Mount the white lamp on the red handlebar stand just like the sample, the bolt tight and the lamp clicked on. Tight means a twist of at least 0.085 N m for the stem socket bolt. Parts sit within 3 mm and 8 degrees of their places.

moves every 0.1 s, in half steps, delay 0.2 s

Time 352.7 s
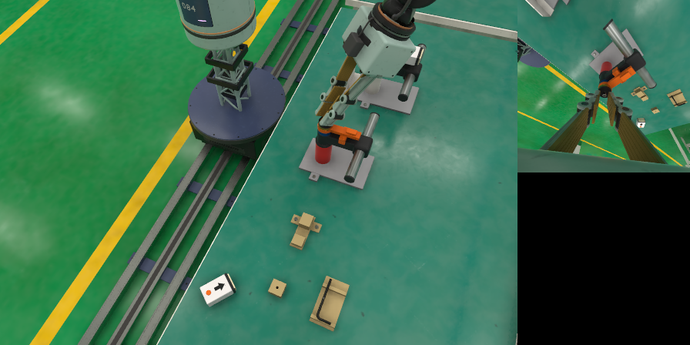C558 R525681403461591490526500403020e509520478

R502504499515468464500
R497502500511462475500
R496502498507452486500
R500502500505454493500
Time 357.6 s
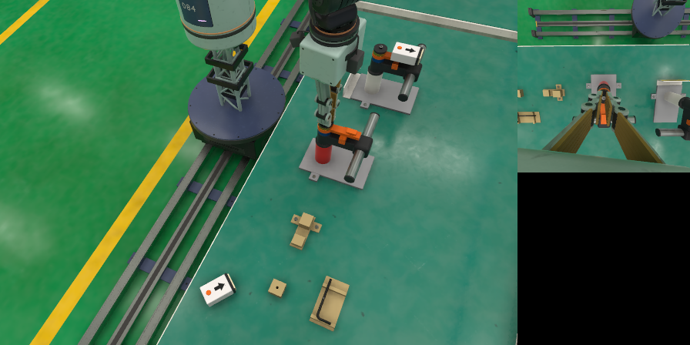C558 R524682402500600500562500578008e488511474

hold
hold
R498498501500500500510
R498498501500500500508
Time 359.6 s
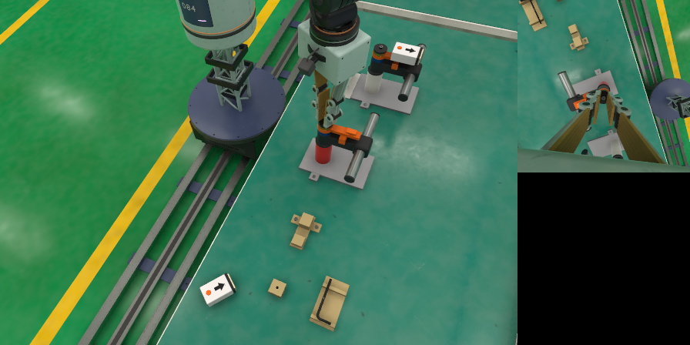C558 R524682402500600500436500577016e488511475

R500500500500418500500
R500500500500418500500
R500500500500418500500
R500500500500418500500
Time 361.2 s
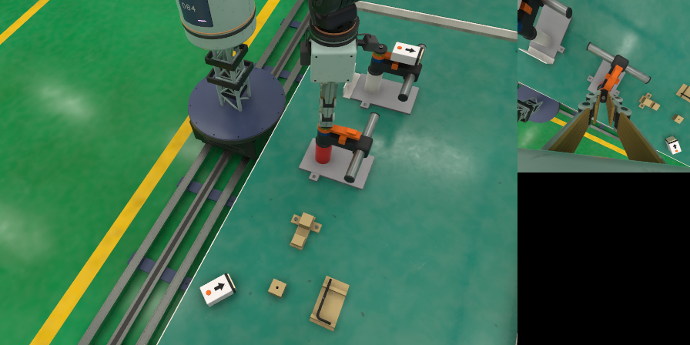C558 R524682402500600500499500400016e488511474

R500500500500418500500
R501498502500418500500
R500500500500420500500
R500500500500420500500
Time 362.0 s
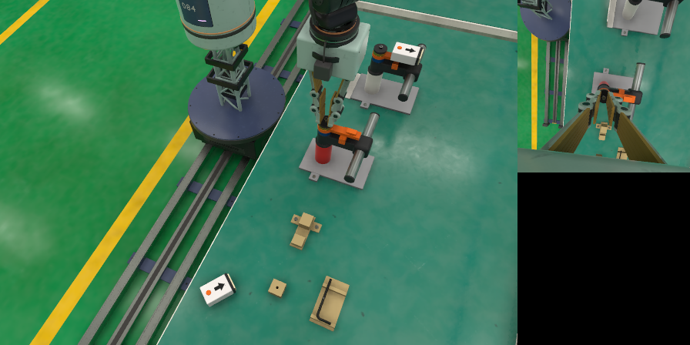C558 R524682402500600500594500465016e488511475

R500500500500440500500
R500500500500474500500
R500500500500494500500
hold
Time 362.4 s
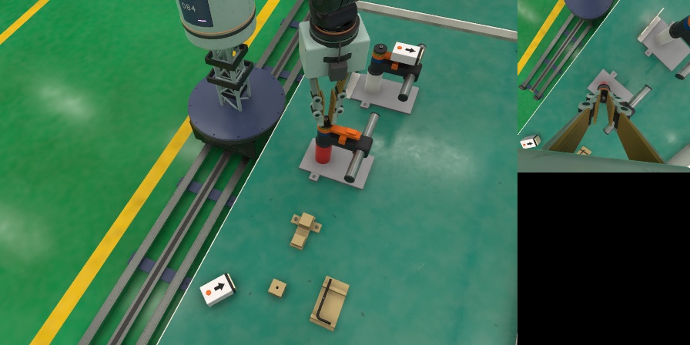C558 R524682402500600500599500514016e488511475

R500500500500502500483
hold
R500500500500500500500
hold
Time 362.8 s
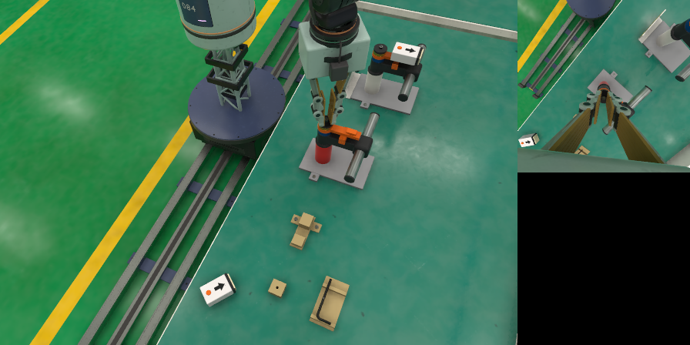C558 R524682402500600500599500514010e488511475

hold
R500500500500522500500
R500500500500554500500
R500500500500576500500
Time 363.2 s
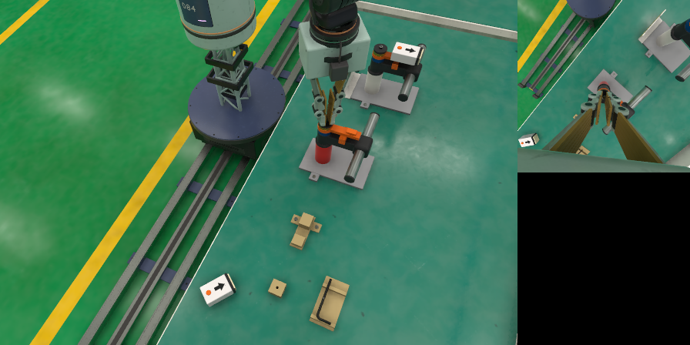C558 R524682402500600500599500513009e488511475

R500500500500582500500
R500500500500580500500
R500500500500580500500
R500500500500582500500
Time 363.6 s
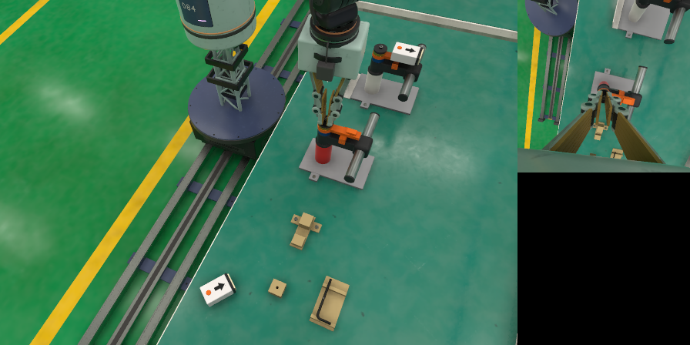C558 R524682402500600500591500459009e488511475

R498500501500582500500
R498500501500582500500
R498500501500582500500
R498500501500580500500
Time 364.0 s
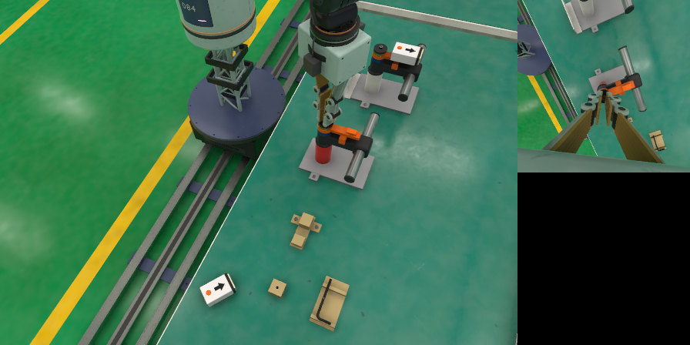C558 R524682402500600500552500414009e488511475

R498500501500580500500
R498500501500582500500
R498500501500582500500
R498500501502582499500
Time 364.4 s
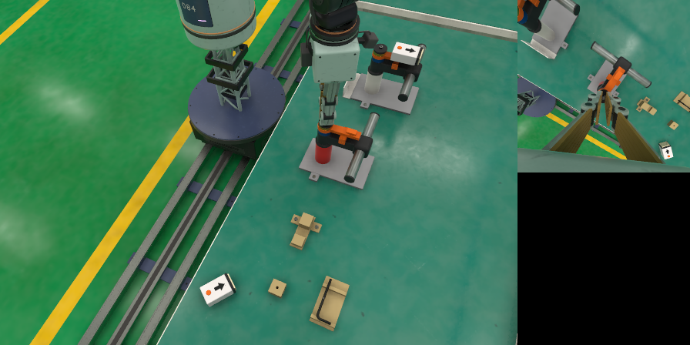C558 R524682402500600499494499400009e488511475

R498500501502582499500
R498500501500582500500
R498500501501582502500
R498500501501580502500
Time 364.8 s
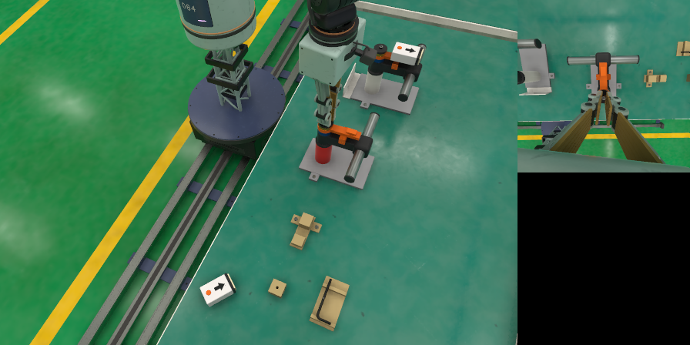C558 R524682402501600500437500422009e488511474

R498500501502582499500
R498500501500582500500
R498500501500582500500
R498500501501580502500
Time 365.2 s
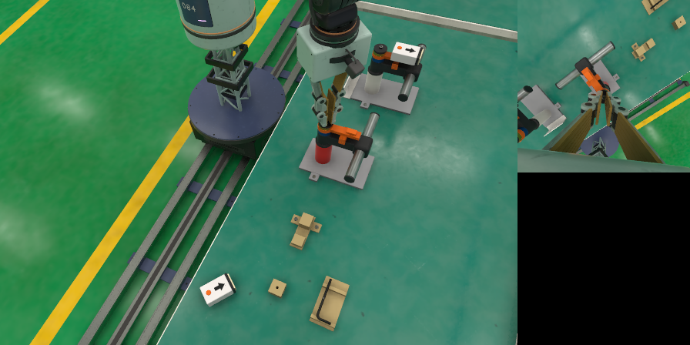C558 R524682402500600500404500472009e488511474

R498500501500582500500
R498500501500582500500
R498500501500582500500
R500500500502582499500
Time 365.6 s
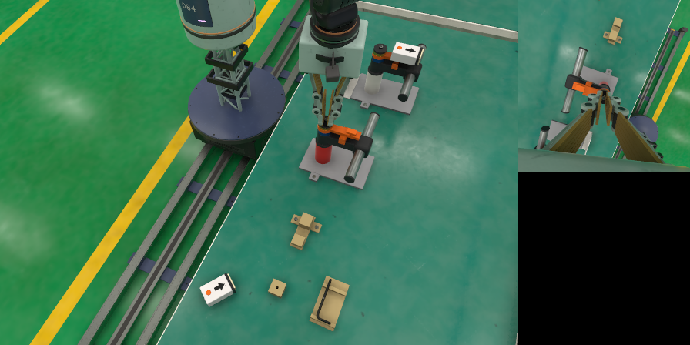C558 R524682402500600499405500532009e488511475

R498502501502582499500
R498502501500580500500
R498502501498580501500
R500502500500582500500
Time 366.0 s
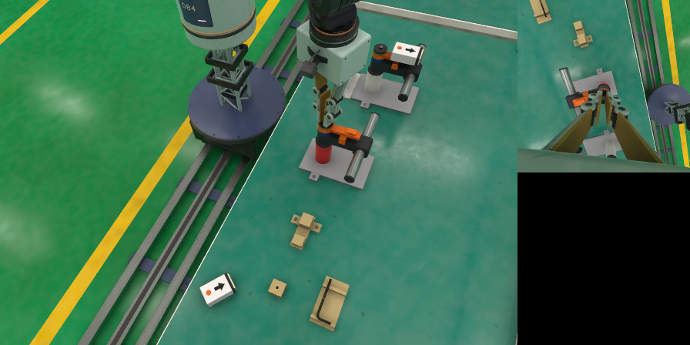C558 R524682402501600500441500580009e488511474

R500502500502582499500
R500502500502582499500
R500502500500582500500
R500502500500582500500
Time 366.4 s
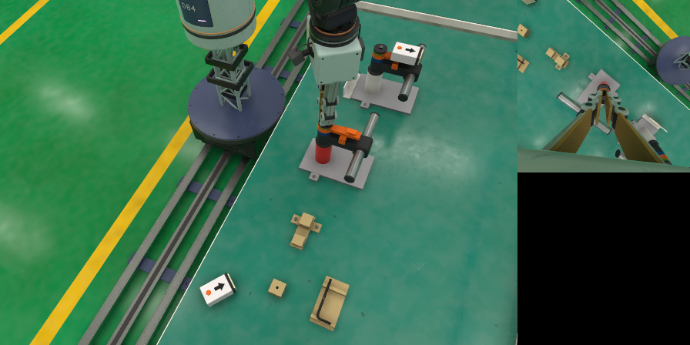C558 R524682402500600500497500600009e488511474

R500502500500582500500
R500502500500582500500
R500502500500578500500
R500502500500554500500
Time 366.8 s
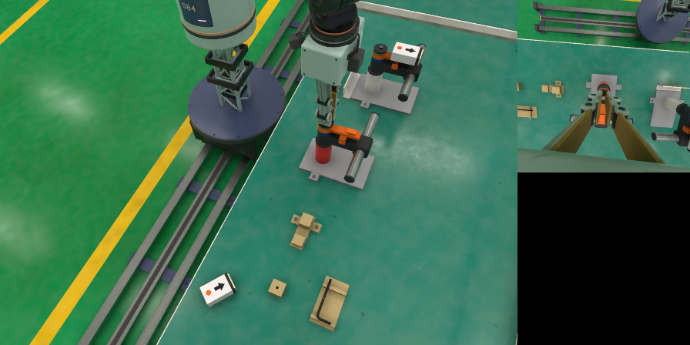C558 R524682402500600500555500584009e488511474

R500502500500522500500
hold
hold
R500502500500500500510
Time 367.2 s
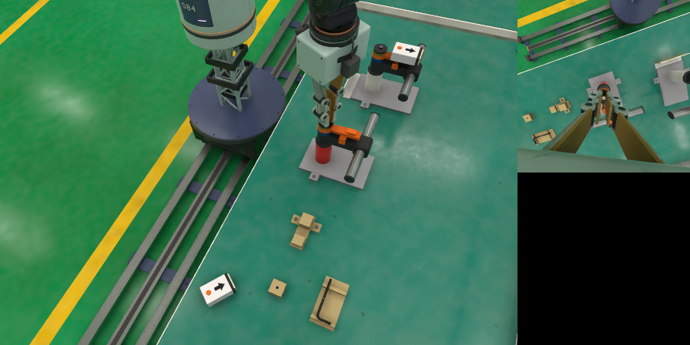C558 R524682402500600500579500562009e488511474

R500502500500500500507
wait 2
R500500500500486500500
R500498500500454500500
R500500500500428500500
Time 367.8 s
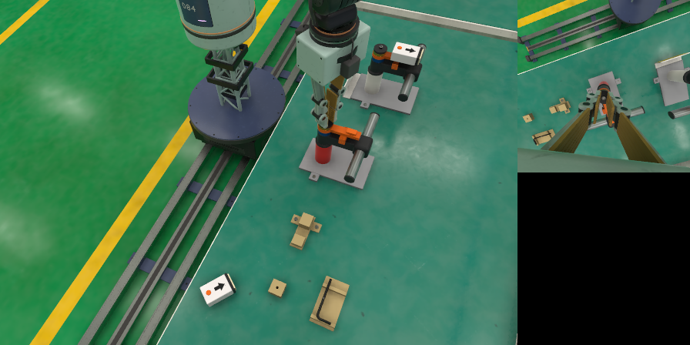C558 R524682402500600500579500562016e488511474

R500500500500418500500
R500500500500418500500
R500500500500418500500
R500500500500418500500
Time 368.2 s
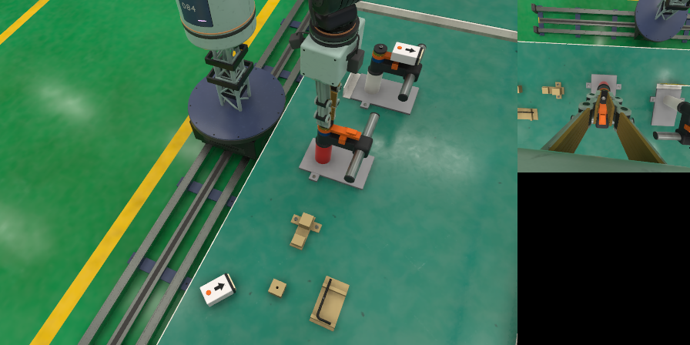C558 R524682402500600500544500590016e488511474

R500500500500418500500
R500500500500420500500
R500500500500420500500
R500500500500418500500
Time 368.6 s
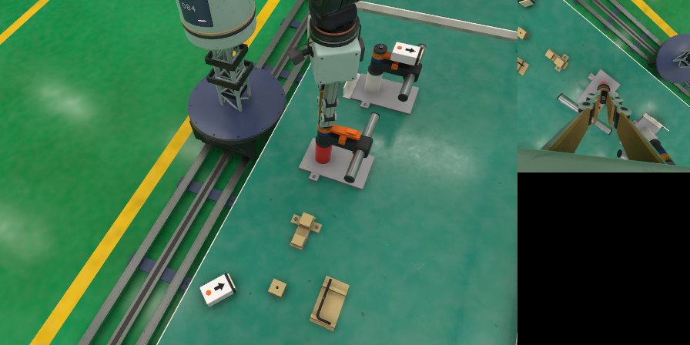C558 R524682402500600500485500599016e488511474

R500500500500418500500
R500500500500418500500
R500500500500418500500
R500500500500418500500
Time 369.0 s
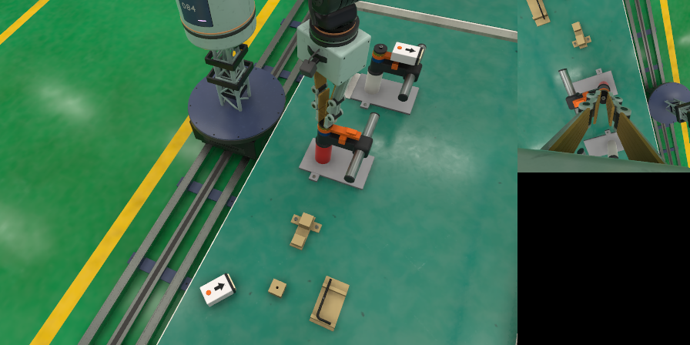C558 R524682402500600500431500572016e488511474

R500500500500420500500
R500500500500418500500
R500500500500418500500
R500500500500418500500
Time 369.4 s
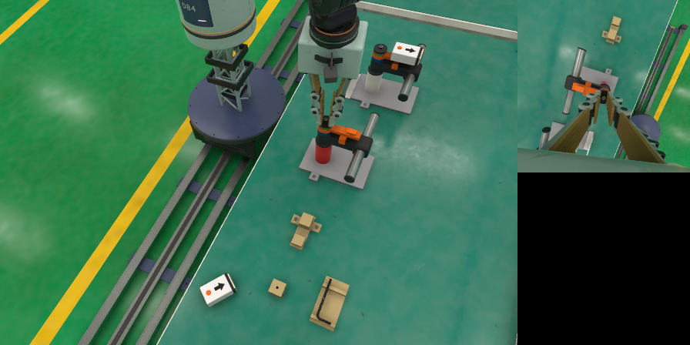C558 R524682402500600500402500520016e488511474

R500500500500420500500
R500500500500418500500
R500500500500418500500
R500500500500420500500
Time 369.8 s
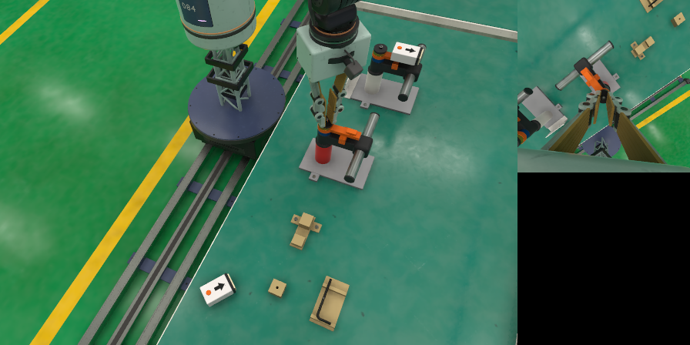C558 R524682402500600500408500460016e488511474

R500500500500420500500
R500500500500418500500
R500500500500418500500
R500500500500418500500
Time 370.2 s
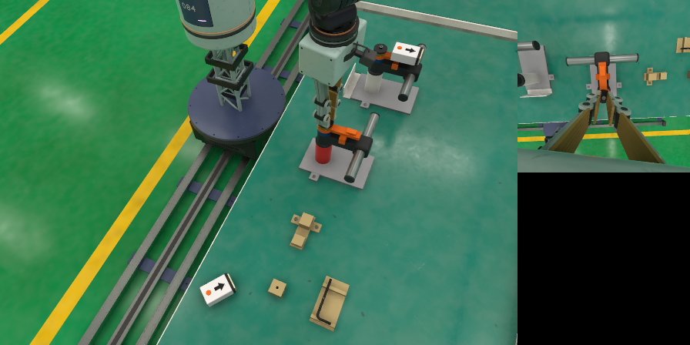C558 R524682402500600500447500415016e488512474

R500500500500418500500
R500500500500418500500
R500500500499420498500
R502500499499418498500
